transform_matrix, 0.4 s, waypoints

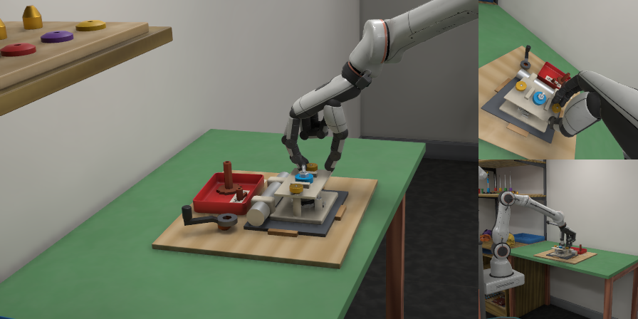R 615 -72 106, 1 1 -100, 98 20 1, 37, tips 21 39 176, 34 95 178, 9 98 179, -14 57 93, -31 56 84. Base. Camera -66 1254 659, 52 -78 -34, -84 -53 -6
matrix: -0.202 0.979 0.010 0.615 0.979 0.202 0.009 -0.072 0.007 0.012 -1.000 0.106; gripper: 0.037; thumb: 0.021 0.039 0.176; index: 0.034 0.095 0.178; middle: 0.009 0.098 0.179; ring: -0.014 0.057 0.093; little: -0.031 0.056 0.084
base: 0.000 0.000 0.000

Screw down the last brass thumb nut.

matrix: -0.200 0.980 -0.004 0.611 0.980 0.200 0.010 -0.073 0.010 -0.002 -1.000 0.102; gripper: 0.022; thumb: 0.022 0.043 0.177; index: 0.034 0.094 0.178; middle: 0.009 0.095 0.178; ring: -0.015 0.057 0.092; little: -0.030 0.055 0.084
